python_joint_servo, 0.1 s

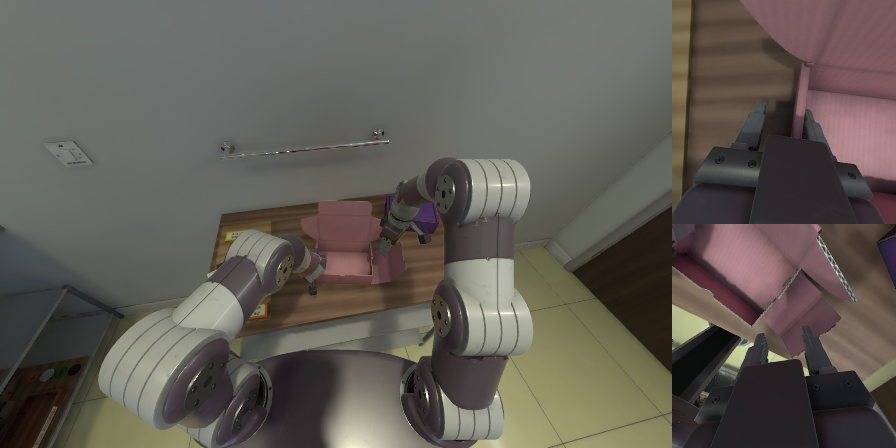R joints 0 27 8 103 8 42 -56, 461 -169 156, 1 9 -100, 77 -64 -5, 50. L joints -22 6 81 69 -122 22 134, 494 90 31, 64 9 -77, -4 -99 -15, 51. Torso joints 681. Base. Head 0 48. Camera 18 -1 756, 67 0 -74, 0 -100 0
right.servo_j([-0.002, 0.476, 0.132, 1.798, 0.132, 0.730, -0.972])
right.gripper.move(0.050)
left.servo_j([-0.384, 0.100, 1.418, 1.212, -2.125, 0.390, 2.344])
left.gripper.move(0.051)
torso.move(0.681)
base.move(0.000, 0.000, 0.000)
head.move(0.001, 0.839)

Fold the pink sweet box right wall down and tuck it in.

right.servo_j([0.112, 0.501, 0.129, 1.771, 0.213, 0.773, -0.880])
left.servo_j([-0.391, 0.111, 1.461, 1.171, -2.159, 0.425, 2.379])
left.gripper.move(0.050)
